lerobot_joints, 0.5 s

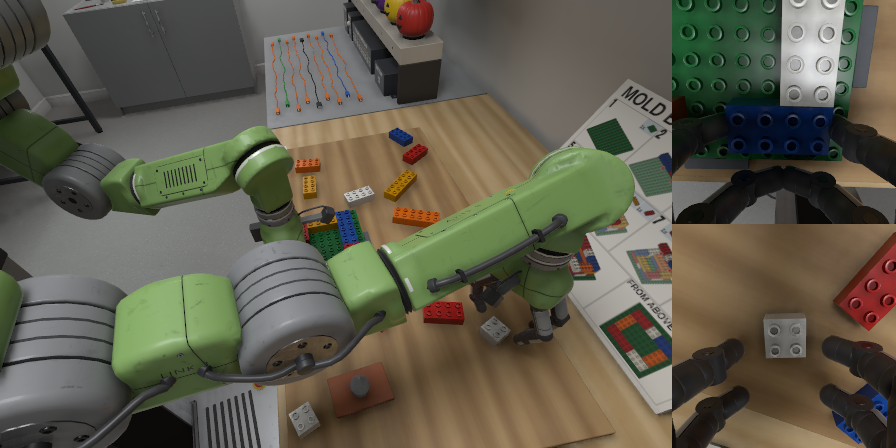R joints -1 26 39 36 136 126 32, 626 -186 859, 0 0 -100, -26 97 0, 49, tips 18 -33 147, 18 33 147, -18 33 147, -18 -33 147. L joints -30 -46 77 75 131 132 -118, 347 48 834, 3 -1 -100, -17 -99 0, 56, tips 19 33 145, 18 -40 145, -18 -5 140, -18 5 140. Torso joints 692. Base. Camera 329 -362 1356, 17 67 -72, 94 -34 -9
{"right_j1.pos": -1.3, "right_j2.pos": 25.9, "right_j3.pos": 39.1, "right_j4.pos": 35.7, "right_j5.pos": 135.6, "right_j6.pos": 125.7, "right_j7.pos": 32.2, "right_grip.pos": 39, "right_thumb_x.pos": 18.4, "right_thumb_y.pos": -32.8, "right_thumb_z.pos": 146.6, "right_index_x.pos": 18.4, "right_index_y.pos": 32.5, "right_index_z.pos": 146.8, "right_middle_x.pos": -18.4, "right_middle_y.pos": 32.6, "right_middle_z.pos": 146.7, "right_ring_x.pos": -18.4, "right_ring_y.pos": -32.8, "right_ring_z.pos": 146.8, "left_j1.pos": -29.6, "left_j2.pos": -46.1, "left_j3.pos": 76.8, "left_j4.pos": 75.3, "left_j5.pos": 131.4, "left_j6.pos": 131.6, "left_j7.pos": -118.4, "left_grip.pos": 45, "left_thumb_x.pos": 18.7, "left_thumb_y.pos": 32.6, "left_thumb_z.pos": 145.1, "left_index_x.pos": 18.4, "left_index_y.pos": -39.5, "left_index_z.pos": 144.9, "left_middle_x.pos": -18.4, "left_middle_y.pos": -4.7, "left_middle_z.pos": 140.0, "left_ring_x.pos": -18.4, "left_ring_y.pos": 4.8, "left_ring_z.pos": 140.2, "t1.pos": 692.2, "forward.pos": 0.0, "left.pos": 0.0, "turn_left.pos": 0.0}

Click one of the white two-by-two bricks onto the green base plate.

{"right_j1.pos": -1.5, "right_j2.pos": 26.6, "right_j3.pos": 35.1, "right_j4.pos": 36.3, "right_j5.pos": 138.3, "right_j6.pos": 121.2, "right_j7.pos": 35.1, "right_grip.pos": 16, "right_thumb_x.pos": 18.4, "right_thumb_y.pos": -16.4, "right_thumb_z.pos": 146.7, "right_index_x.pos": 18.4, "right_index_y.pos": 16.8, "right_index_z.pos": 146.8, "right_middle_x.pos": -18.4, "right_middle_y.pos": 16.9, "right_middle_z.pos": 146.7, "right_ring_x.pos": -18.4, "right_ring_y.pos": -16.1, "right_ring_z.pos": 146.9, "left_j1.pos": -29.2, "left_j2.pos": -45.6, "left_j3.pos": 78.1, "left_j4.pos": 73.1, "left_j5.pos": 130.2, "left_j6.pos": 133.8, "left_j7.pos": -120.3, "left_grip.pos": 46, "left_thumb_x.pos": 18.7, "left_thumb_y.pos": 34.0, "left_thumb_z.pos": 145.2, "left_index_x.pos": 18.4, "left_index_y.pos": -40.8, "left_index_z.pos": 145.3, "left_middle_x.pos": -18.4, "left_middle_y.pos": -5.9, "left_middle_z.pos": 140.1, "left_ring_x.pos": -18.4, "left_ring_y.pos": 5.8, "left_ring_z.pos": 140.3, "t1.pos": 691.6, "forward.pos": -0.1, "left.pos": 0.0, "turn_left.pos": 0.0}
